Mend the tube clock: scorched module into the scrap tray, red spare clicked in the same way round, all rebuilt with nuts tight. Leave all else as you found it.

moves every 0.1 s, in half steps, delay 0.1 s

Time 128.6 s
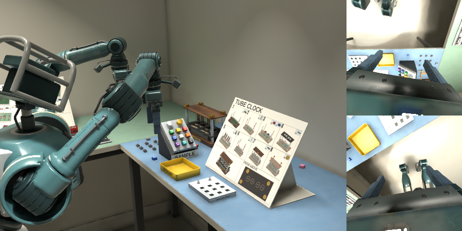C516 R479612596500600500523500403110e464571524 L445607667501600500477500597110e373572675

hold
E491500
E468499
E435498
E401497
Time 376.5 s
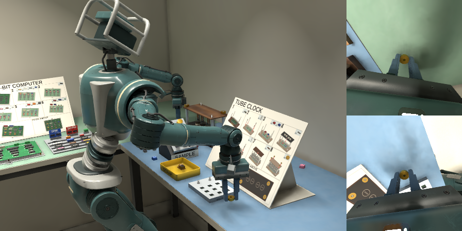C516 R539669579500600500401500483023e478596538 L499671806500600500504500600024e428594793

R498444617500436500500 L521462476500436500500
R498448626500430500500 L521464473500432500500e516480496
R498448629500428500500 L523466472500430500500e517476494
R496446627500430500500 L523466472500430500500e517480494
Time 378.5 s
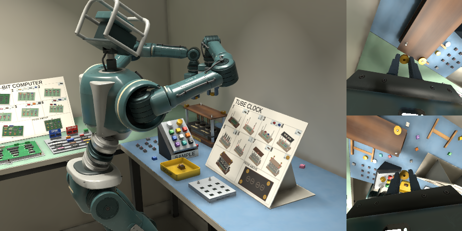C516 R537615711500600499591500459023e541577638 L521635778500600500437500423024e447573783

R501604552501470499500 L509518489500474500500
R503596523501486499500 L503514494
R501570507 L500506497500496500500
R501536499
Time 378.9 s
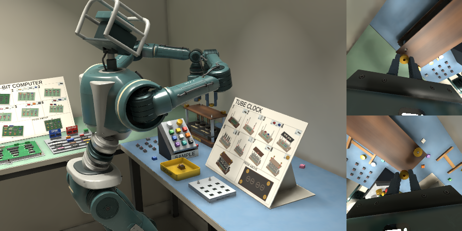C516 R537633724500600499599500484023e539586650 L523637775500600500454500411024e449574782

R501514499
hold
R500500500
hold
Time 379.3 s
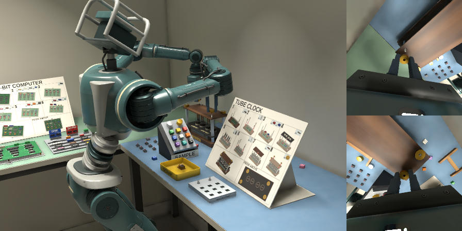C516 R537638724500600500599500484023e539589649 L523637775500600500454500411024e449574782

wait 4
R499500484 L513500496
R496502470 L524500490
R499502473 L523502489
R499504484 L511504494
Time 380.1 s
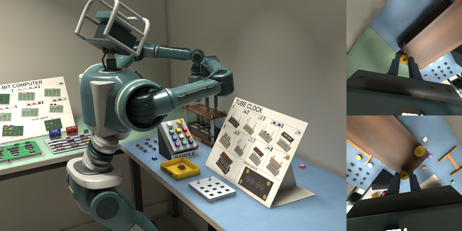C516 R536638721500600500599500484023e541589646 L525637774500600500454500411024e451574781

R499506496 L503506500
R499508499 L500508500
R500510500 L500510500
R500508500 L500508500
